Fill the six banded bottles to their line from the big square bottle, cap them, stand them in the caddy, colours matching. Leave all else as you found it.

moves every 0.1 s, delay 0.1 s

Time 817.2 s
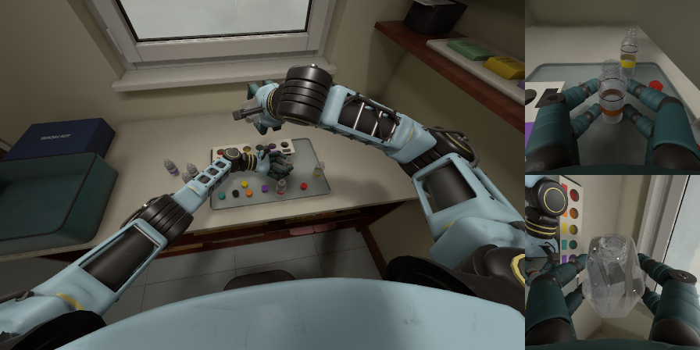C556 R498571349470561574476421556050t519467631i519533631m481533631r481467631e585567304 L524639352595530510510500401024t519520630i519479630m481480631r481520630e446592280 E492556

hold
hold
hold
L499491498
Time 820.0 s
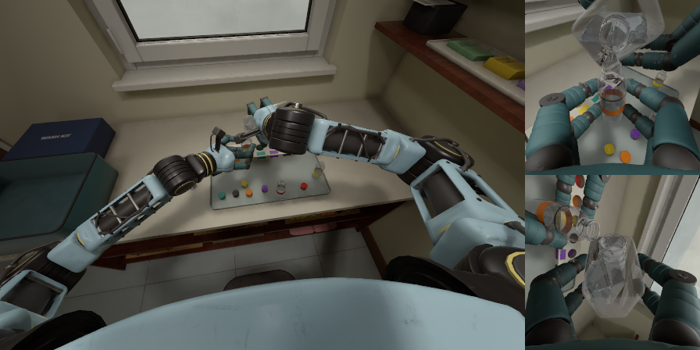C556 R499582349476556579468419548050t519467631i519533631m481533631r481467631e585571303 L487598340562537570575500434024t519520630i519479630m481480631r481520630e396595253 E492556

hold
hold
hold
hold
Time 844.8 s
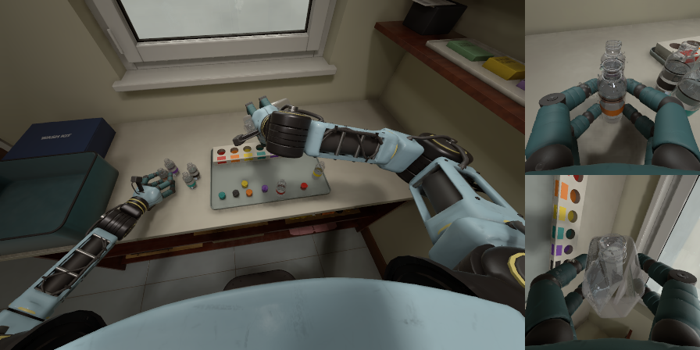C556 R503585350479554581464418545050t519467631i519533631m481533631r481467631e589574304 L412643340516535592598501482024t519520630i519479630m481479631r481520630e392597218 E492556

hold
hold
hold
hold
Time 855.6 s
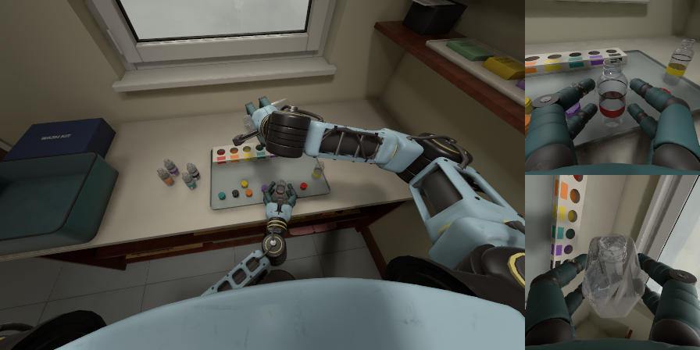C556 R502585350479554581464418545050t519467631i519533631m481533631r481467631e588574304 L520642327515519597599500485041t519528631i519471631m481472631r481529631e453621226 E492556

hold
hold
hold
hold
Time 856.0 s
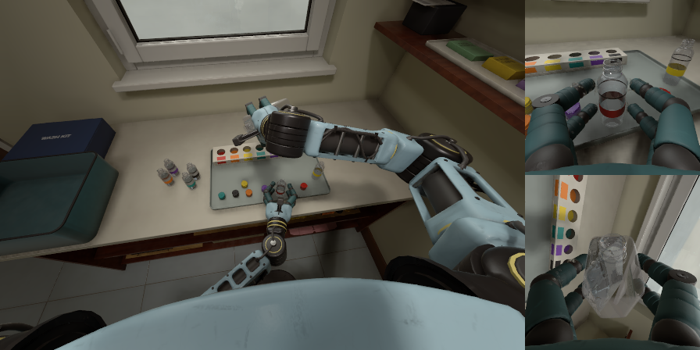C556 R502585350479554581464418545050t519467631i519533631m481533631r481467631e588574304 L520642327515519597599500485041t519528631i519471631m481472631r481529631e453621226 E492556

hold
Lt500498500i500502500m500502500r500497500
Lt500495500i500504500m500505500r500495500
Lr500494500
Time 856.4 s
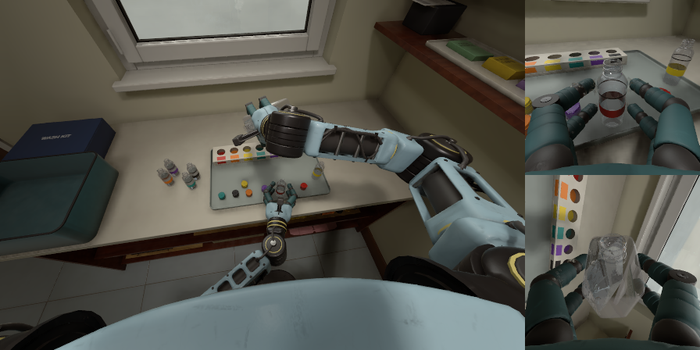C556 R502585350479554581464418545050t519467631i519533631m481533631r481467631e588574304 L520642327515519597599500485039t519527631i519472631m481473631r481528631e453621226 E492556

Lt500495500i500504500m500504500r500494500
Lt500495500i500504500m500504500r500494500
Lt500495500i500504500m500499500r500499499
Lt500496499i500506499m500507499r500493498
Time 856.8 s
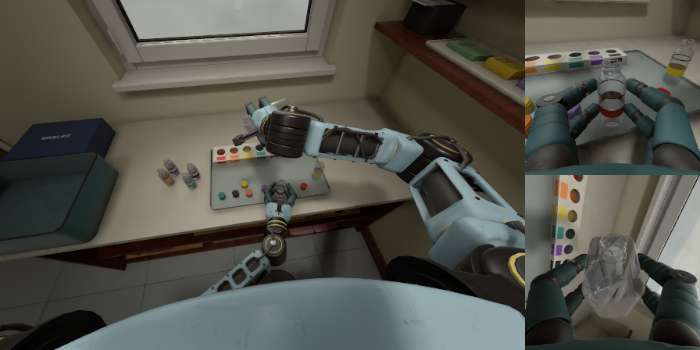C556 R502585350479554581464418545050t519467631i519533631m481533631r481467631e588574304 L520642327515519597599500485030t519522631i519475631m481476631r481523632e453621226 E492556

Lt500491497i500516495m500517495r500483494
Lt500485494i500526490m500527490r500474490
Lt500484493i500526489m500527489r500474489
Lt500485494i500525490
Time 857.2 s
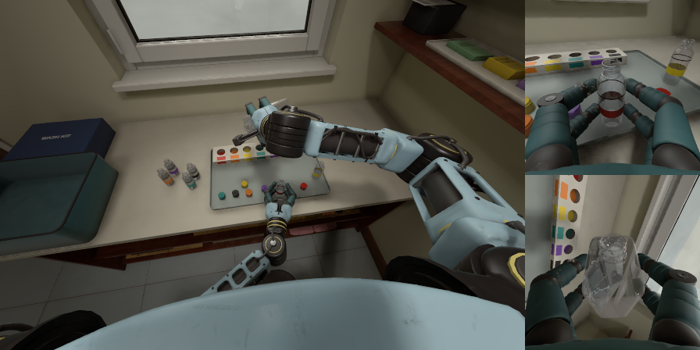C556 R502585350479554581464418545050t519467631i519533631m481533631r481467631e588574304 L520642327515519597599500485026t519520630i519477631m481478631r481521631e453621226 E492556

hold
hold
hold
hold
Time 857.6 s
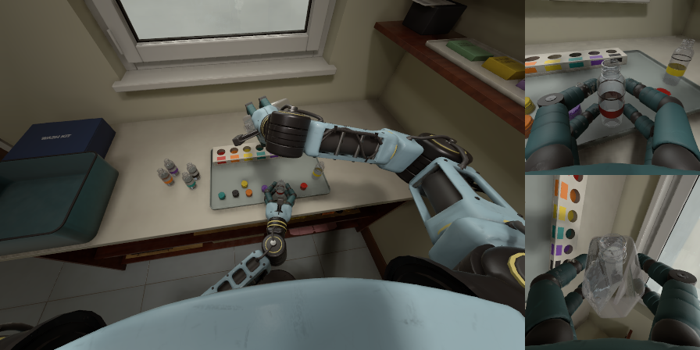C556 R502585350479554581464418545050t519467631i519533631m481533631r481467631e588574304 L520642327515519597599500485025t519519630i519478630m481478631r481520631e453621226 E492556

L497491499500501500500
L493478500500503500500
L481466504499508501500e477502495
L466457509498515501500e452502504
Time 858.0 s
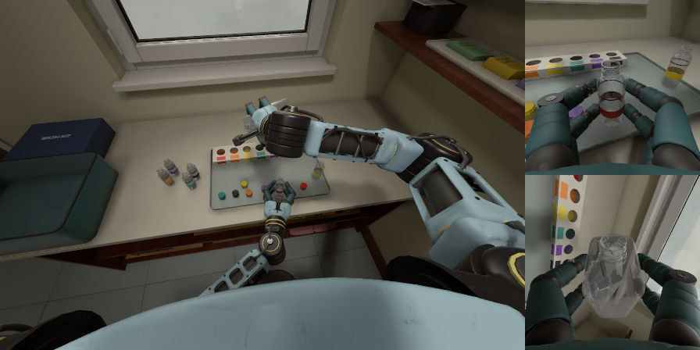C556 R502585350479554581464418545050t519467631i519533631m481533631r481467631e588574304 L519638328517520596598500483025t519519630i519478630m481478631r481520631e452621225 E492556

L454451513498522501500e422496524
L448448514498528500500e397481545
L448448514499530500500e387460556
L449450514499529500500e390438557
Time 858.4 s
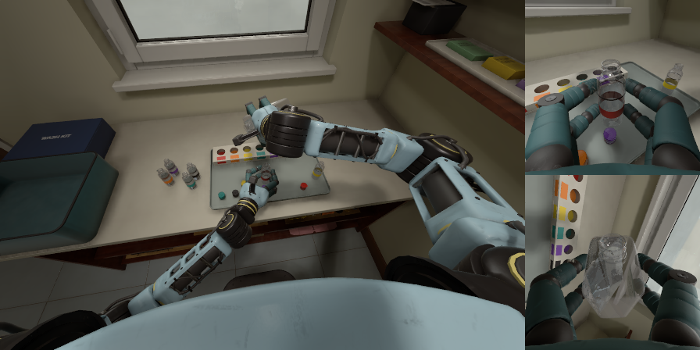C556 R502585350478554581464418545050t519467631i519533631m481533631r481467631e588574305 L504623332541523588591500458025t519519630i519478630m481478631r481520631e429620231 E492556

L455454514499523501500e412431547
L465459516499517500500
L481467516499510500500
L496476515
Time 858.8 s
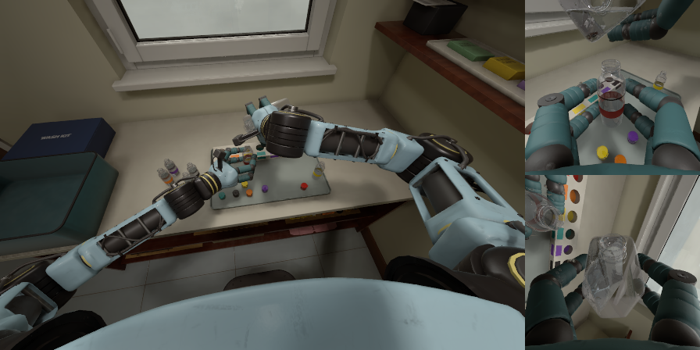C556 R499581349479554581464418545050t519467631i519533631m481533631r481467631e585570303 L489605335561524575577500437025t519519630i519478630m481478631r481520631e394596247 E492556

L503485511
hold
hold
hold
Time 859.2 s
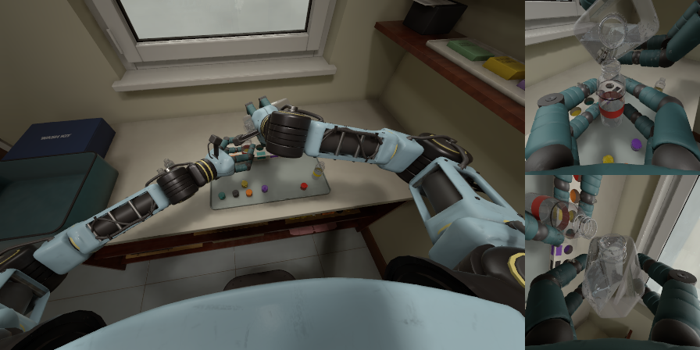C556 R499581349479554581464418545050t519467631i519533631m481533631r481467631e584570303 L488599340565524572575500433025t519519630i519478630m481478631r481520631e391590253 E492556

Lt499487495
hold
hold
hold
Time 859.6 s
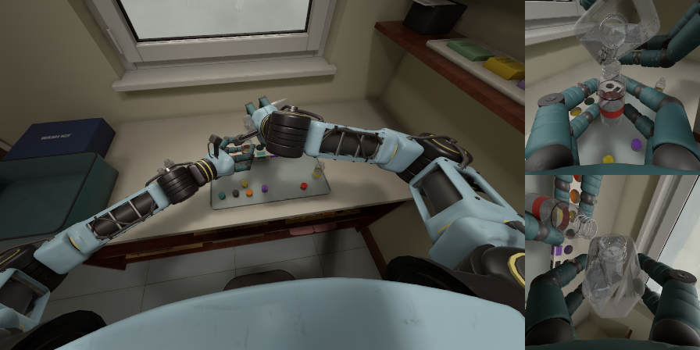C556 R503585350479554581464418545050t519467631i519533631m481533631r481467631e588574304 L492602340564524573575500434025t518520630i519478630m481478631r481520631e396594254 E492556

hold
hold
hold
hold
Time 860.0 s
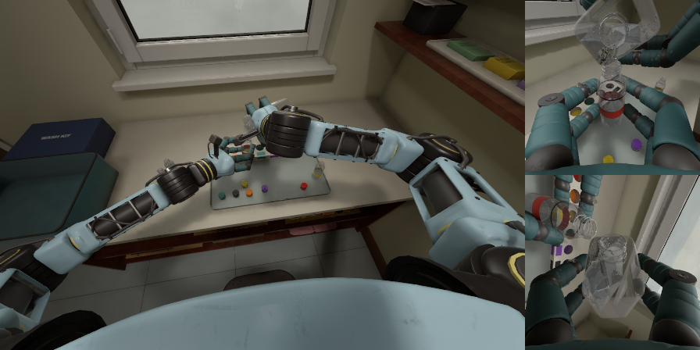C556 R503585350479554581464418545050t519467631i519533631m481533631r481467631e588574304 L492602340564524573575500434025t518520630i519478630m481478631r481520631e396594254 E492556

hold
hold
hold
R500503499502500498500
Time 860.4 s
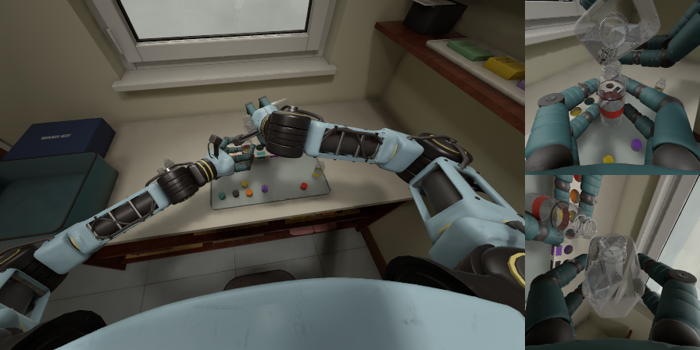C556 R503585350479554581464418545050t519467631i519533631m481533631r481467631e588574304 L492602340564524573575500434025t518520630i519478630m481478631r481520631e396594254 E492556

R499506499505500496500
R500504499506500494500
R501500499506500493500
R501498499505500495500
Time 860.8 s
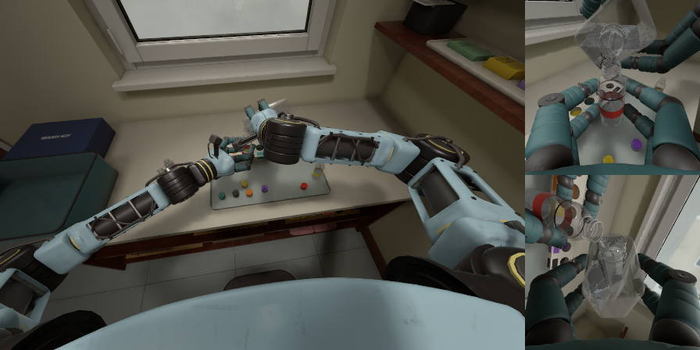C556 R502586350481551584460418541050t519467631i519533631m481533631r481467631e588574304 L492602340564524573575500434025t518520630i519478630m481478631r481520631e396594254 E492556

hold
hold
hold
hold
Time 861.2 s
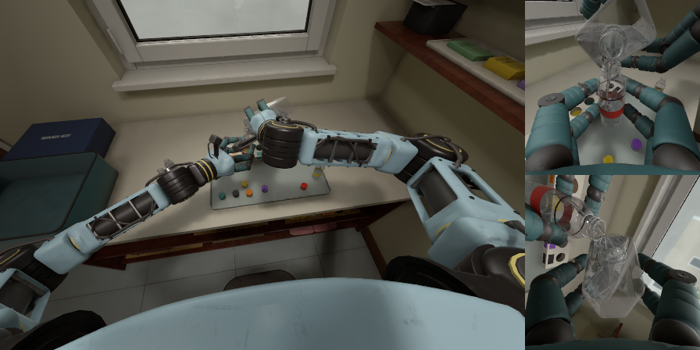C556 R503586350483549586458418538050t519467631i519533631m481533631r481467631e587574305 L492602340564524573575500434025t518520630i519478630m481478631r481520631e396594254 E492556

Lt500484494r500474489
R501498498501500499500
hold
hold
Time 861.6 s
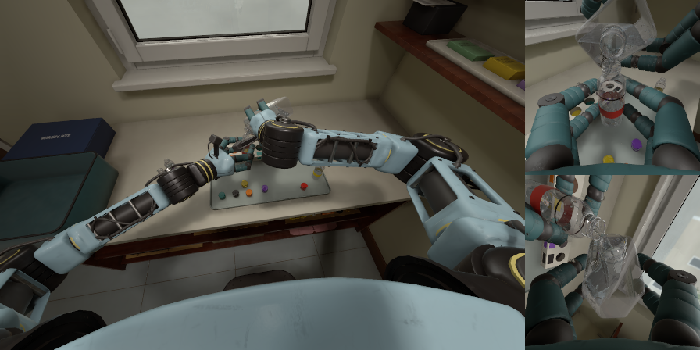C556 R503586350483549586457418538050t519467631i519533631m481533631r481467631e587574305 L492602340564524573575500434025t518520630i519478630m481478631r481520631e396594254 E492556

R500499499
hold
hold
hold
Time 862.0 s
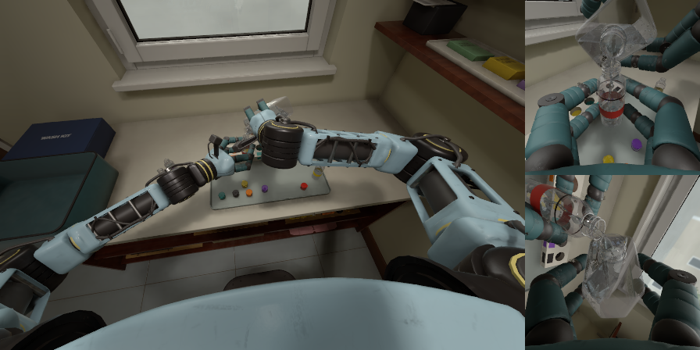C556 R503586350483548586457418538050t519467631i519533631m481533631r481467631e587574305 L492602341564524573575500434025t518520630i519478630m481478631r481520631e396594254 E492556

hold
R500498498501500499500
hold
hold
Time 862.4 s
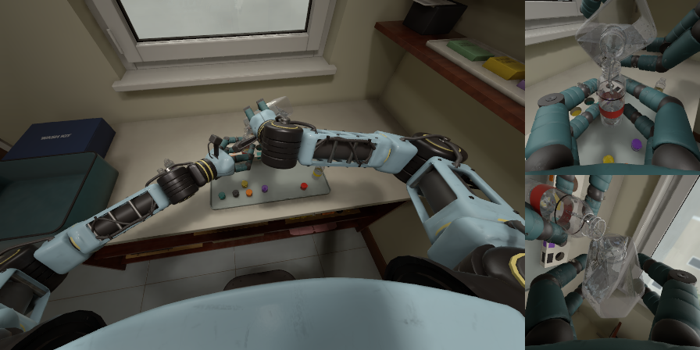C556 R503586350483548586457418538050t519467631i519533631m481533631r481467631e587574305 L492602340564524573575500434025t518520630i519478630m481478631r481520631e396594254 E492556

hold
hold
hold
hold
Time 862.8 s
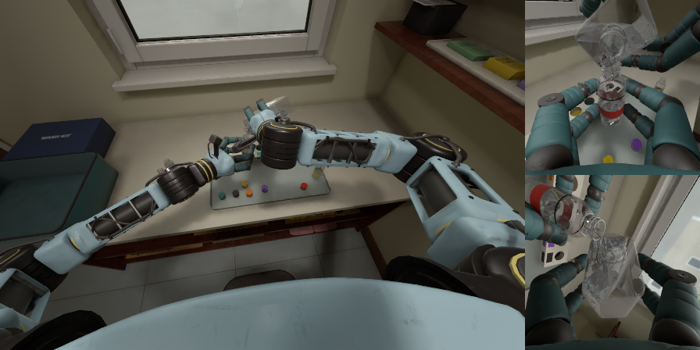C556 R503586350483548586456418537050t519467631i519533631m481533631r481467631e587574305 L492602340564524573575500434025t518520630i519478630m481478631r481520631e396594254 E492556

hold
hold
hold
hold
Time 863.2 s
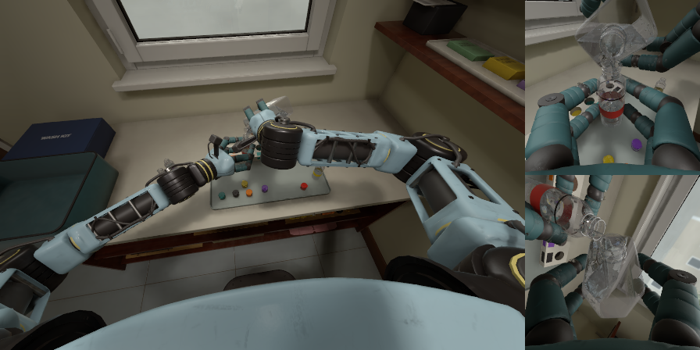C556 R503586350483548586456418537050t519467631i519533631m481533631r481467631e587574305 L492602340564524573575500434025t518520630i519478630m481478631r481520631e396594254 E492556

hold
hold
hold
hold
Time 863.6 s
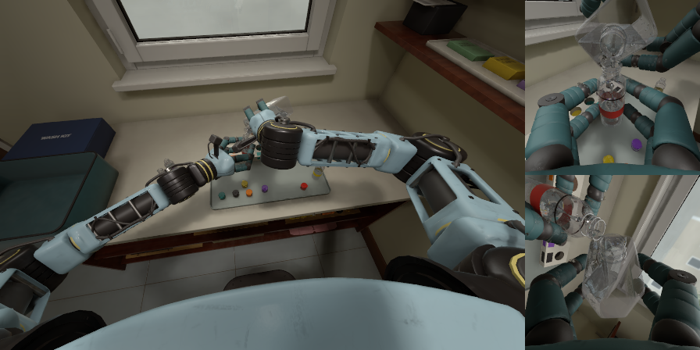C556 R503586350483548586456418537050t519467631i519533631m481533631r481467631e587574305 L492602340564524573575500434025t518520630i519478630m481478631r481520631e396594254 E492556

hold
hold
hold
hold
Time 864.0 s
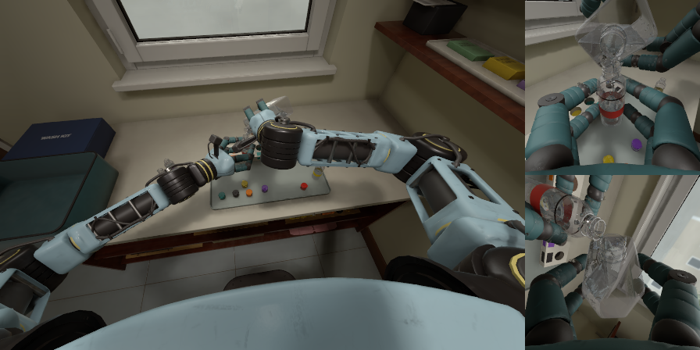C556 R503586350483548586456418537050t519467631i519533631m481533631r481467631e587574305 L492602340564524573575500434025t518520630i519478630m481478631r481520631e396594254 E492556

R501499499501500499500
R500498499502500498500
hold
R500498498
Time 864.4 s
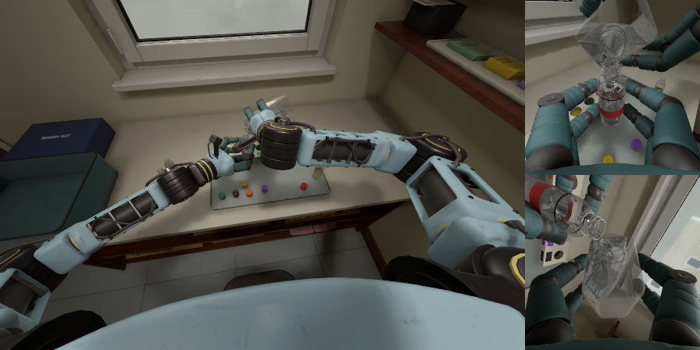C556 R503586350484547587455418536050t519467631i519533631m481533631r481467631e586574305 L492602340564524573575500434025t518520630i519478630m481478631r481520631e396594254 E492556

hold
hold
hold
hold
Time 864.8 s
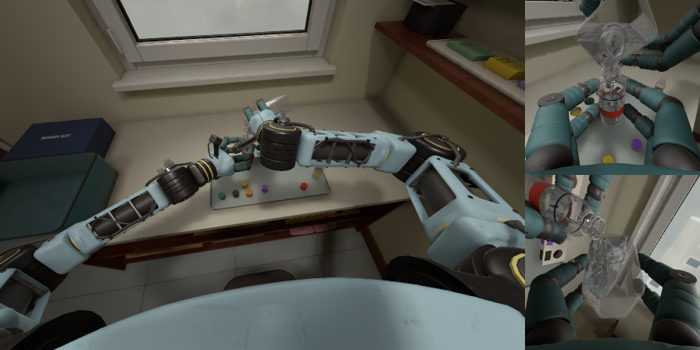C556 R503585350484547587455418536050t519467631i519533631m481533631r481467631e586574305 L492602340564524573575500434025t518520630i519478630m481478631r481520631e396594254 E492556

hold
hold
hold
hold
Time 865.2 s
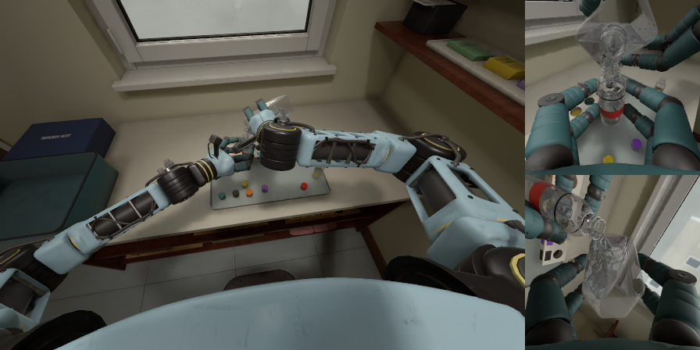C556 R503585350484547587455418536050t519467631i519533631m481533631r481467631e586574305 L492602340564524573575500434025t518520630i519478630m481478631r481520631e396594254 E492556

hold
hold
hold
hold
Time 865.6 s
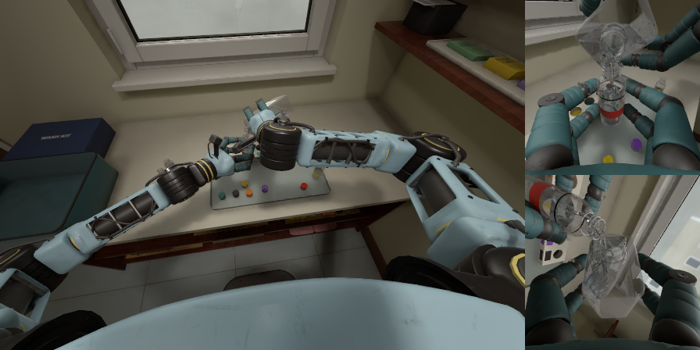C556 R503585350484547587455418536050t519467631i519533631m481533631r481467631e586574305 L492602340564524573575500434025t518520630i519478630m481478631r481520631e396594254 E492556

hold
hold
hold
hold
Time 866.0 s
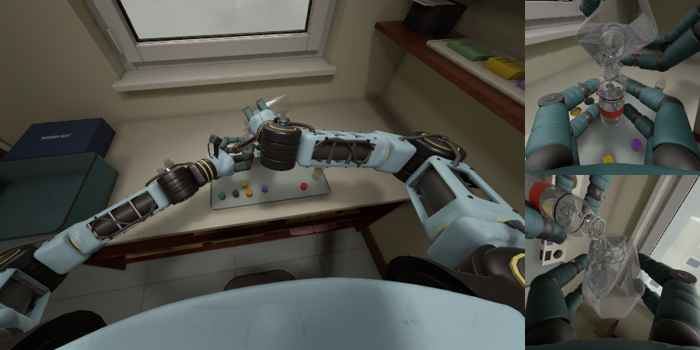C556 R503585350484547587455418536050t519467631i519533631m481533631r481467631e586574305 L492602340564524573575500434025t518520630i519478630m481478631r481520631e396594254 E492556

hold
hold
R500499498
hold
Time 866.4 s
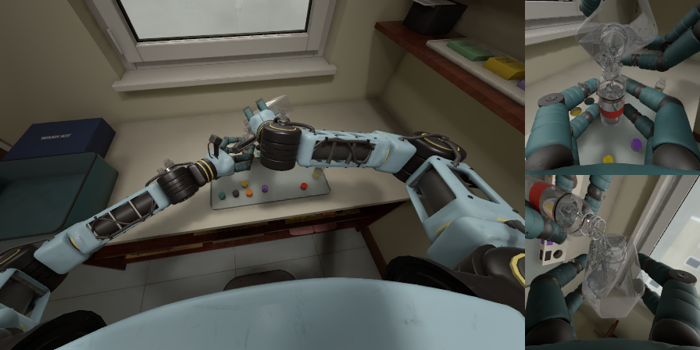C556 R503585350484547587455418536050t519467631i519533631m481533631r481467631e586574305 L492602340564524573575500434025t518520630i519478630m481478631r481520631e396594254 E492556

hold
hold
hold
hold
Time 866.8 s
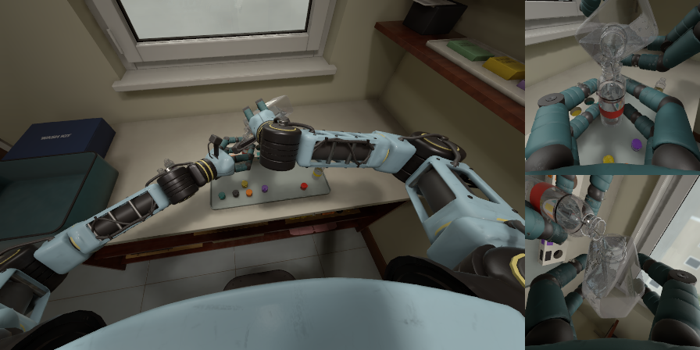C556 R502585350484547587455418536050t519467631i519533631m481533631r481467631e586574305 L492602340564524573575500434025t518520630i519478630m481478631r481520631e396594254 E492556

hold
hold
hold
R500499499501500499500
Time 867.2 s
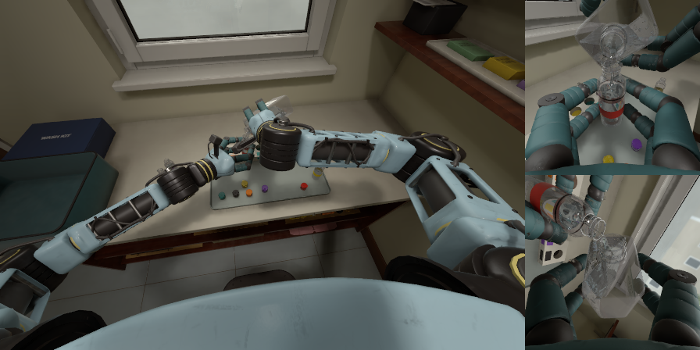C556 R502585350484547587455418536050t519467631i519533631m481533631r481467631e586574305 L492602340564524573575500434025t518520630i519478630m481478631r481520631e396594254 E492556

hold
R501500499499500501500
R501501499497500503500
R501502499496500505500
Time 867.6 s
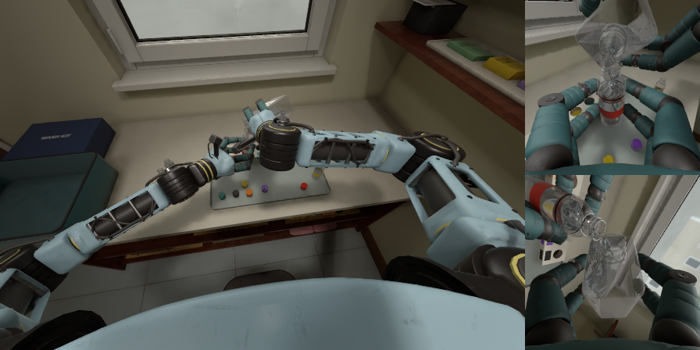C556 R502586350484547587455418536050t519467631i519533631m481533631r481467631e586574305 L492602340564524573575500434025t518520630i519478630m481478631r481520631e396594254 E492556

R501501499495500506500
R501501499
R500500498498500503500
hold
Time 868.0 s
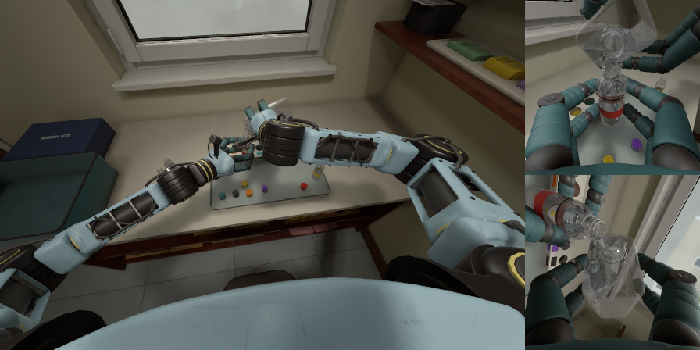C556 R502587350481551584460418541050t519467631i519533631m481533631r481467631e587574304 L492602340564524573575500434025t518520630i519478630m481478631r481520631e396594254 E492556

hold
hold
hold
hold
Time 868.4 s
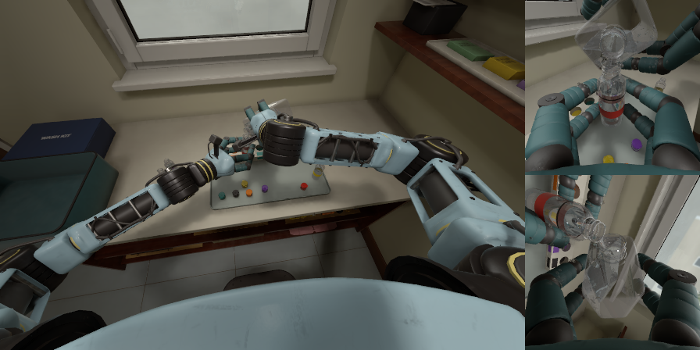C556 R502587350481551584461418541050t519467631i519533631m481533631r481467631e587575304 L492602340564524573575500434025t518520630i519478630m481478631r481520631e396594254 E492556

hold
hold
hold
hold
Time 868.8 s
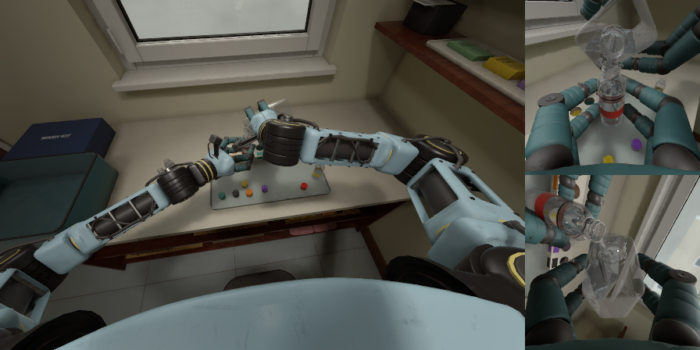C556 R502587350481551584460418541050t519467631i519533631m481533631r481467631e587575304 L492602340564524573575500434025t518520630i519478630m481478631r481520631e396594254 E492556

hold
hold
hold
hold
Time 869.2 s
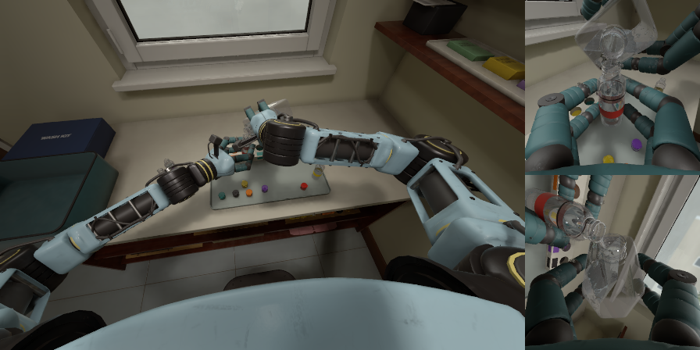C556 R502587350481551584460418541050t519467631i519533631m481533631r481467631e587575304 L492602340564524573575500434025t518520630i519478630m481478631r481520631e396594254 E492556

hold
hold
hold
hold
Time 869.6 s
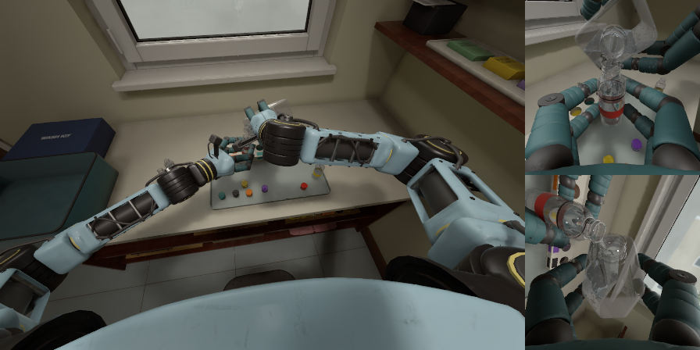C556 R502587350481551584460418541050t519467631i519533631m481533631r481467631e587575304 L492602340564524573575500434025t518520630i519478630m481478631r481520631e396594254 E492556

hold
hold
hold
hold
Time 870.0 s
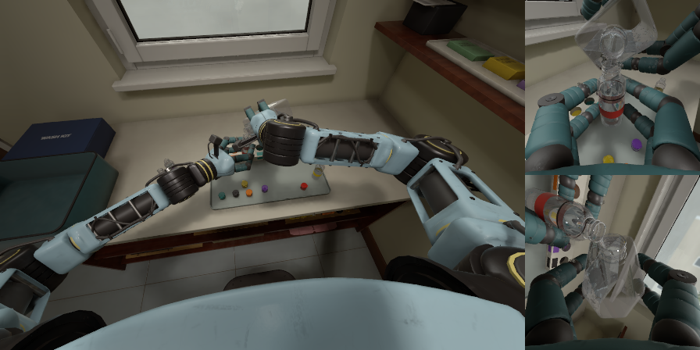C556 R502587350481551584460418541050t519467631i519533631m481533631r481467631e587575304 L492602340564524573575500434025t518520630i519478630m481478631r481520631e396594254 E492556

hold
hold
hold
hold
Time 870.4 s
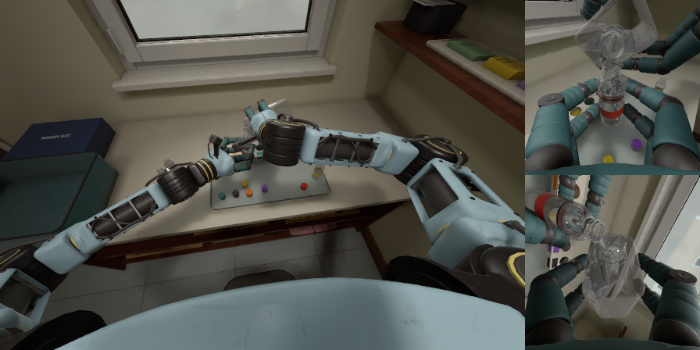C556 R502587350481551584460418541050t519467631i519533631m481533631r481467631e587575304 L492602340564524573575500434025t518520630i519478630m481478631r481520631e396594254 E492556

hold
hold
hold
hold
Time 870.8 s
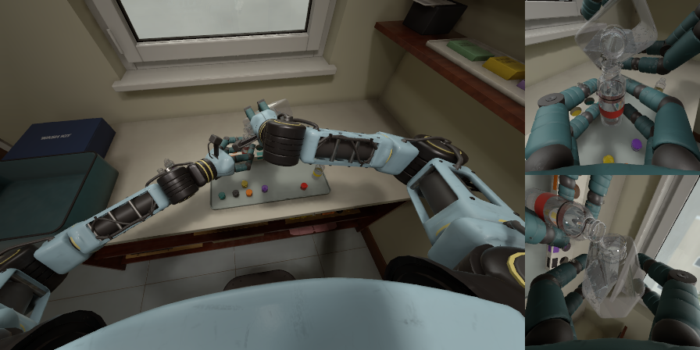C556 R502587350481551584460418541050t519467631i519533631m481533631r481467631e587575304 L492602340564524573575500434025t518520630i519478630m481478631r481520631e396594254 E492556

hold
hold
hold
hold
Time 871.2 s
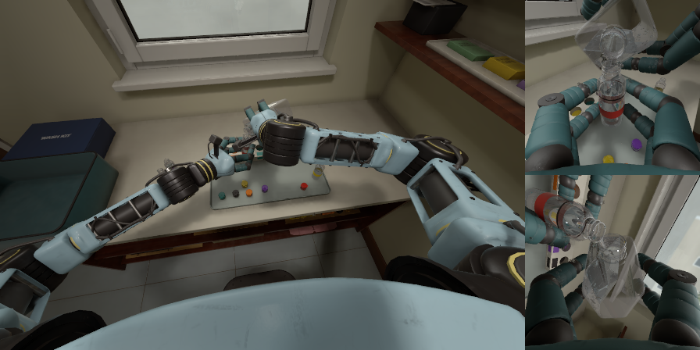C556 R502587350481551584460418541050t519467631i519533631m481533631r481467631e587575304 L492602340564524573575500434025t518520630i519478630m481478631r481520631e396594254 E492556

hold
hold
hold
hold
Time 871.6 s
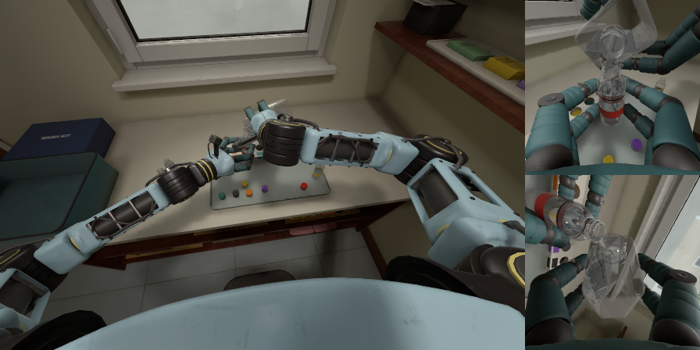C556 R502587350481551584460418541050t519467631i519533631m481533631r481467631e587575304 L492602340564524573575500434025t518520630i519478630m481478631r481520631e396594254 E492556

hold
hold
hold
hold
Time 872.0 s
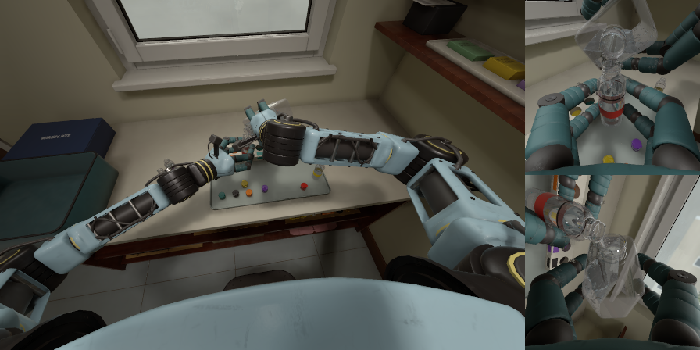C556 R502587350481551584460418541050t519467631i519533631m481533631r481467631e587575304 L492602340564524573575500434025t518520630i519478630m481478631r481520631e396594254 E492556

hold
hold
hold
hold
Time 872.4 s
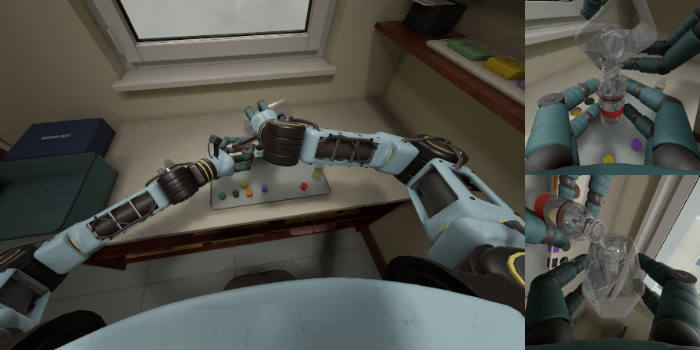C556 R502587350481551584460418541050t519467631i519533631m481533631r481467631e587575304 L492602340564524573575500434025t518520630i519478630m481478631r481520631e396594254 E492556

hold
hold
hold
hold
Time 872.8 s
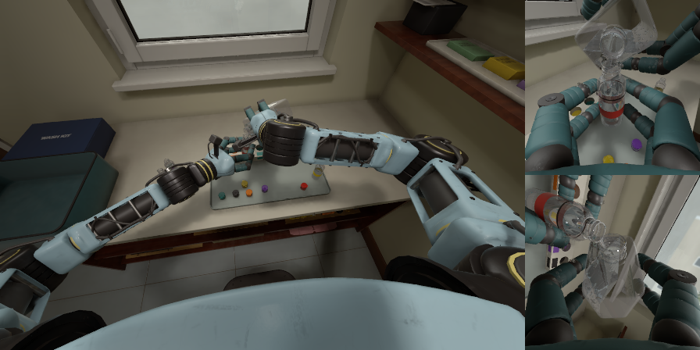C556 R502587350481551584460418541050t519467631i519533631m481533631r481467631e587575304 L492602340564524573575500434025t518520630i519478630m481478631r481520631e396594254 E492556

hold
hold
hold
hold
